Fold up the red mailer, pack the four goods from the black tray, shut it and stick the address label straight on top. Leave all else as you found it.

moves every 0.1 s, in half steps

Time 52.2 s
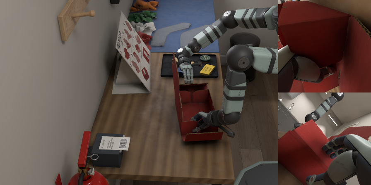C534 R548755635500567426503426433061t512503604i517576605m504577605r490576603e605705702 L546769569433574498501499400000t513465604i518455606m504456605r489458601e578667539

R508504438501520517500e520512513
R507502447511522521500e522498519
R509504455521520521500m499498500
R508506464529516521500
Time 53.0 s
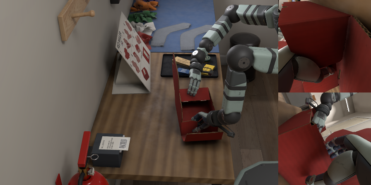C534 R549758620464580452503450413060t512503604i517577605m503575605r490576603e609699707 L546769569433574498501499400000t513465604i518455606m504456605r489458601e578667539

R504516495531508517500i501500500
R503516498524506514500i500501500m500495500r500496500
R502514499517506512500t500505500m501500500r500496500
R503514500511504511500t500505500m500501500r500496500
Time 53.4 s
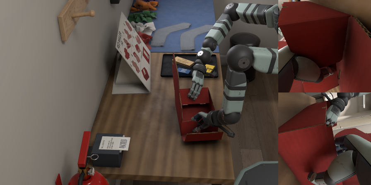C534 R549762620453582469503466406052t512510604i518577606m503571605r490571603e608697707 L546769569433574498501499400000t513465604i518455606m504456605r489458601e578667539

R503512500509504511500r500495500
R501510502505504509500t500504500i500501500r500495500
R501510502503502508500t500503500r500495500
R501508502502502506500t500503500r500495500
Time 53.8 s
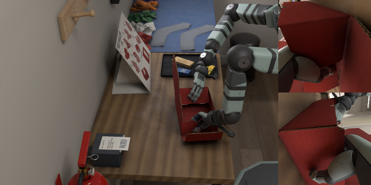C534 R549764621446580473503470405048t512515604i517578605m503572605r490566603e609698708 L546769569433574498501499400000t513465604i518455606m504456605r489458601e578667539

R501508502501502504500t500503500r500500499
R501506502501502504500 Lt500474487i498524487m500509495r501502499
R501506502t500503500
R501506502500500500500
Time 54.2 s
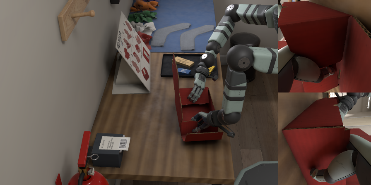C534 R549765621443578474503471404046t512517604i518579605m503573605r490567602e610699708 L546769569433574498501499400000t513465604i518455606m505456605r490458601e578667539

R500506503t500503500r500500501
R500506503497500500500
Rt500502500 Li499523487r500501500
R500506503t501505499i500496500m501498500r500502500
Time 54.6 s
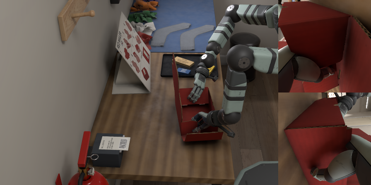C534 R549765622443578473503469405044t512519604i518579605m503573605r489568603e610699708 L546769569433574499501499400000t513465604i517455606m505457605r490458601e578667539

R501508504t502519494i500487500m501493499
R501508504497500500500t504532487i500479499m501488498
R499508506t504533485i500478499m500487498r500498499
R499508506t505534485i499480498m500487498r500494499
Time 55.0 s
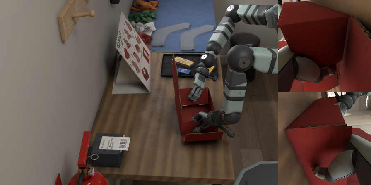C534 R549765622444578473502469405029t512525603i518567606m504566604r489570602e610700708 L546769569433574498501499400000t513465604i517455605m505457605r490458602e578667539

R501510504t505535483i499484497m500489498
Rt506536482i499485496m500489498r500494500
Rt506536481r500495500
Rr500495499
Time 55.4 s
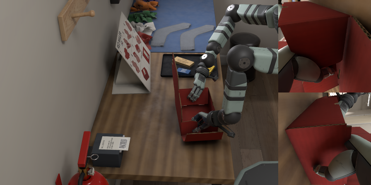C534 R549765622444579475501470405024t511526603i517563605m503562605r489562602e610699708 L546769569433574499501499400000t513465604i517455605m505457605r490458602e578667539

Rt507536481r500495499
Ri500488497
hold
R500512503
R500514503
R501516504500496503500t507535481
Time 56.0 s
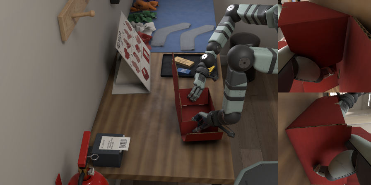C534 R549765622444579475501470404023t512526604i518563605m503562605r489561601e610699708 L546769569433574498501499400000t513465604i517455605m505457605r490458602e578667540

R501518504505494504500
R500518503512494503500
R501520502520496503500t505534482i499485496e488500491
R501522502522496503500r500498500e486500488
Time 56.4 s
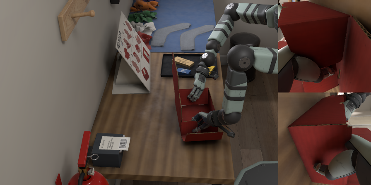C534 R549766623443581484501482402018t512530603i518561605m503560604r489560601e608697707 L546769569433574498501499400000t513465604i517455605m505457605r490458602e578667540

R502524499524496502500r500500501e482496486
R502524499525496503500i500489497r500502501e481496485
R502524499521496504500r500503501
R502522496512496503500t505531482i500488496m500492498r501495499 L499510498499502506500
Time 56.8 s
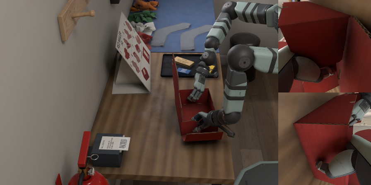C534 R549767624444583499502500400007t512535602i517555603m503555603r489560602e604694704 L546769569433574498501499400000t513465604i517455605m505457605r490458602e578667540

hold
Rt506530483i500490497m500494499
Rt506530482r500496499
R502522493498496504500t504524488i500493498m500496499r500498500
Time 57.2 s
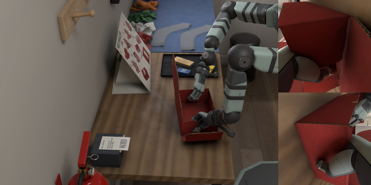C534 R549767624444583501502502400004t512536602i518552603m503552603r490554601e603693703 L546769569432574498501498400000t513465604i517455605m505457605r490458602e578667540

R503528490491496505500t501508496i500498499m500499499r500501500
R502532486485496504500t500500499i500501500m500501500
R502532486480496503500t500501499m500502500r500503500
R501530484478496504500i500503500m500503500r500503500
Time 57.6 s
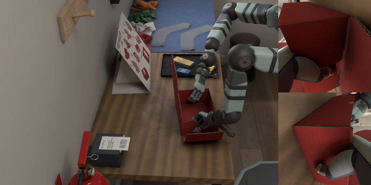C534 R549767622444583492502492400012t510527604i518552603m503553603r490555601e604696704 L546769569432573498501498400000t512466604i517456605m505457605r490458602e578667540

R502528486480496503500t502506498i500503500
R502530486482498503500t503507497i500504500m500504500r500504500
R502530486485498504500t504502498i500509501m500508501r500507501
R503530488t505495499i500514502m500512502r500510501 Lt503473485i499522488m499507496r500502499
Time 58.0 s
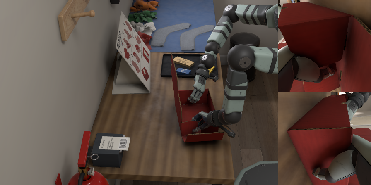C534 R549767620445581482502479402024t509520604i518557603m503557603r490560601e606698705 L546769569432573498501498400000t512466604i517455605m505457605r490458601e578667539

R503532488496496505500t506491500i500516502m500514502r500512501
R503532488t506487500i500516501m500514501r500513500
R504530492t506485500i500514501m500513501r499513500
R504530495t504483499i500513500m500512500r499512500 Lt502473486m501506497r501502499
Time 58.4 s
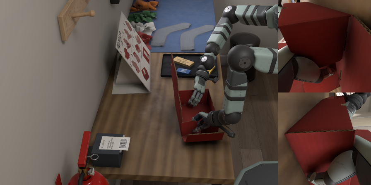C534 R549768618445581479503477403057t514506604i518576605m503574605r490575602e605699704 L546769569432573498501498400000t513465604i518455606m502457605r490459601e578667539

R502528496t500489500i500509500m500509500r500509500
R503528498t498494500i500504500m500504500r500504500
Ri499500500r501500500
Rt498501501i500498500m500499500r500498500
R503526500t498502501i500497500 Lt501479491i499517492m501504498r500501499
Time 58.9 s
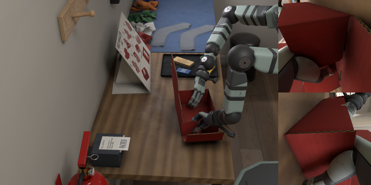C534 R549768617445581479503477403076t514494604i517584605m503582605r490582602e605699704 L546769569432573498501498400000t513466604i518455606m502457605r490459601e578667539

R503520500498502507500t498503501 Lt500493498i500506498m500501500r500501500
R503514500496502505500i500498500 L500506500t500501500i500499500m500499500r500499500
R503512500496500505500t499503500 L510484500
Rt500502500i500499500 L520458500m500499499r500499500
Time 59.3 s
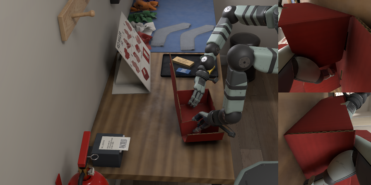C534 R549767617445581479503476403071t512497605i518581605m503581605r490582602e605699704 L547768569432573498501498400001t513468605i517454606m502456605r490458601e579665539

Rt500502500 L524440499502498496500t500500499i500499500r500499500
L522438496502498486500t500502500i500497500m500497500r500497500
Rt501501500 L518444494502498476500t500506499i500493499m500492500r500495500
L515448493503496468500t500510500i500491499m500489500r500489500
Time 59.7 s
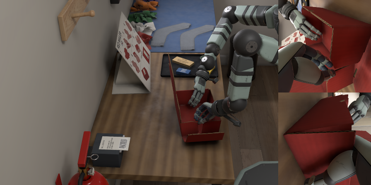C534 R549767617444580478503476403070t512499605i518581605m503581605r490582602e606699704 L551755568439579498502499400005t513470604i517451606m502453605r490455601e584650541

L514452492503496465500t500509500i500491500m501490500r500491500
Rt501500500 L512456483503496465500r499490501
Rt500499500 L506460462505498464500
L500464437509500465500
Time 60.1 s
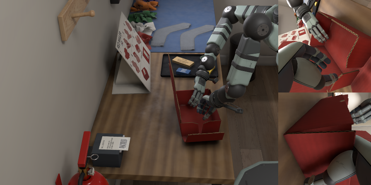C534 R549767617444580478503476403069t513499605i518581605m503581605r490582602e606699704 L554746564462592500504501400023t513478604i517442606m503443605r490444602e591639541

L493470419512502466500
L490474409513502467500t500501501i500499500m500498501r500498500
L491486403516504472500t500505500i500496499m500495500r500495500
L493496402521504479500t500508500i500492500m500492500r500492500
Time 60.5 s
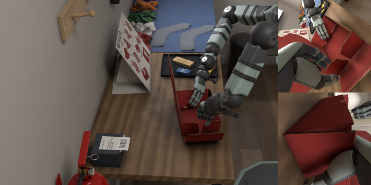C534 R549767617444580478503476403070t513498605i518581605m503581605r490582602e606699704 L553741546484598510504511401026t513480605i517441605m503441605r489441602e593641524

Rt500500499 L495508398524504482500t500511500i500490500m500490500r500490500
L496518402527504482500t500511500i500489500m500489500r500489500
L497532427529506485500t500511500i500489500m500489500r500489500
L498542451527504489500
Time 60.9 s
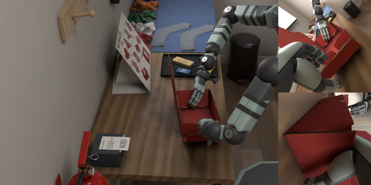C534 R549767617444580478503476403070t513498604i518581605m503581605r490582602e606699705 L552744527497595530503530405051t513492605i517429605m503429605r489428602e595661500

L499552476526502495500e527628434
Rt500500501 L501558494526500500500
L500552500522498503500
L501528502
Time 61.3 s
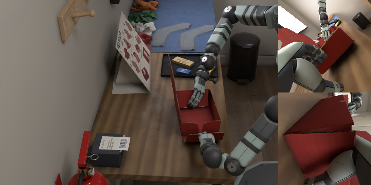C534 R549767617444580478503476403071t512497604i518581605m503581605r490582602e606699705 L552755523499588547503547412059t513497604i517424605m503425605r489424602e600687489

hold
L499498506
hold
hold
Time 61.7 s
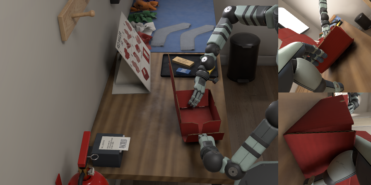C534 R549767617445580478503476403071t512498605i518581605m503581605r490582602e606700704 L552756523498588548503548413059t513497604i517424605m503425605r489424602e601689489

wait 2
Rt501501500 L501498504
hold
L500498503
hold
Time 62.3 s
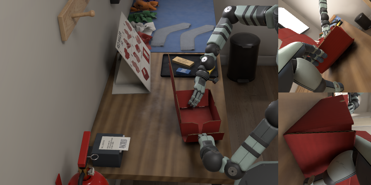C534 R549767617445580478503476403070t513498605i518581605m503581605r490582602e606699704 L552756524498588548503548413059t513497604i517424605m503425605r489424602e601689489

hold
R500512507514498505500m500499500
R498508514526496505500t499500500i500496500m500496500r500496500e491490495
R497504520529496505500i500493500m500492500r500493500e488482494
